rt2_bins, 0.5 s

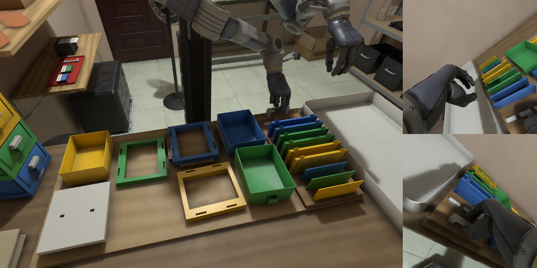R 339 267 67, 9 0 -100, 100 1 9, 11, tips 15 33 125, 24 58 126, 6 59 125, -10 40 66, -21 39 59. L 446 345 281, 18 0 -98, -98 0 -18, 16, tips 15 -31 125, 24 -62 125, 6 -62 125, -10 -40 66, -22 -39 60. Base. Camera 980 -164 627, -70 12 -70, 19 98 -2

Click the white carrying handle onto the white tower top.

0 127 128 139 128 128 128 255 129 139 123 127 121 125 128 122 125 128 128 125 129 127 124 128 128 128 128 128 128 212 128 128 128 128 128 128 128 128 128 128 128 128 128 128 128 128 128 128
